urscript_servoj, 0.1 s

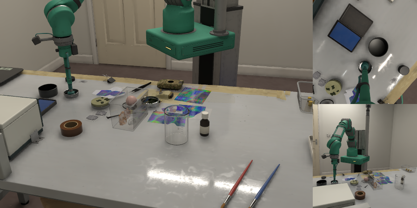R joints -19 40 21 67 -16 60 2, 672 206 -2, 0 0 -100, 0 -100 0, 40. Torso joints 497. Camera 962 1408 539, -43 -79 -44, -87 49 -3
servoj([-0.3241, 0.6994, 0.3705, 1.1705, -0.2853, 1.0549, 0.0409])
rq_move(0)
set_torso([0.497])

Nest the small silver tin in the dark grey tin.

servoj([-0.3241, 0.6995, 0.3710, 1.1709, -0.2849, 1.0537, 0.0411])
rq_move(255)
